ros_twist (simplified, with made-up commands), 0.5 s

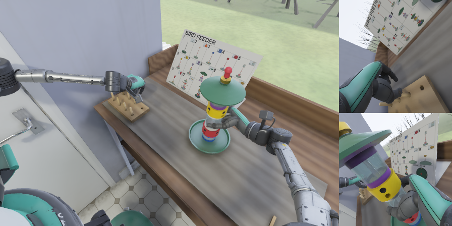R 583 -1 1074, -48 79 -39, 85 53 1, 42, tips 16 16 124, 23 71 125, 6 75 124, -11 44 56, -22 42 51. L 517 357 1025, 11 32 -94, -98 -10 -14, 9, tips 16 -30 124, 15 -64 126, 6 -43 74, -10 -40 66, -22 -39 60. Base. Camera 200 -159 1538, 48 47 -74, 69 -73 -1

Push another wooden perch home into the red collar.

right_twist: {linear: {x: 0.000, y: 0.000, z: 0.000}, angular: {x: 0.00, y: 0.00, z: 0.00}}
right_gripper: {position: 0.027}
right_thumb: {thumb_x: 0.000, thumb_y: 0.000, thumb_z: 0.000}
right_index: {index_x: 0.000, index_y: 0.000, index_z: 0.000}
right_middle: {middle_x: 0.000, middle_y: 0.000, middle_z: 0.000}
right_ring: {ring_x: 0.000, ring_y: 0.000, ring_z: 0.000}
right_little: {little_x: 0.000, little_y: 0.000, little_z: 0.000}
left_twist: {linear: {x: -0.038, y: 0.013, z: -0.047}, angular: {x: 0.18, y: -0.02, z: 0.03}}
left_gripper: {position: 0.010}
left_thumb: {thumb_x: -0.002, thumb_y: 0.001, thumb_z: 0.002}
left_index: {index_x: 0.000, index_y: 0.000, index_z: 0.000}
left_middle: {middle_x: 0.000, middle_y: 0.000, middle_z: 0.000}
left_ring: {ring_x: 0.000, ring_y: 0.000, ring_z: 0.000}
left_little: {little_x: 0.000, little_y: 0.000, little_z: 0.000}
cmd_vel: {linear: {x: 0.000, y: 0.000}, angular: {z: -0.002}}
